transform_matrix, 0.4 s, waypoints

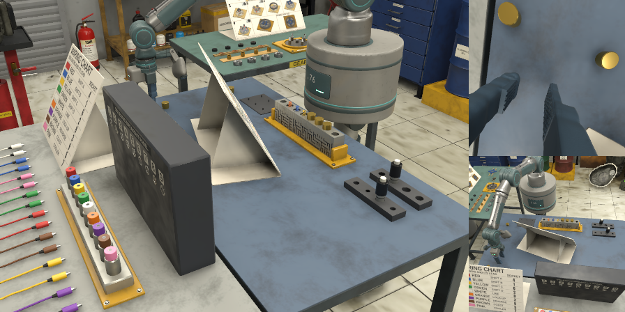R 745 -139 47, -1 0 -100, -100 0 1, 39. Base. Camera 1207 1337 726, -40 -77 -50, -88 47 -2
matrix: 0.000 -1.000 -0.006 0.745 -1.000 0.000 0.002 -0.139 -0.002 0.006 -1.000 0.047; gripper: 0.039
base: 0.000 0.000 0.000

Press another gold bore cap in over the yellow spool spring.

matrix: 0.002 -1.000 -0.007 0.751 -1.000 -0.002 0.006 -0.144 -0.006 0.007 -1.000 0.054
base: 0.001 -0.001 0.000
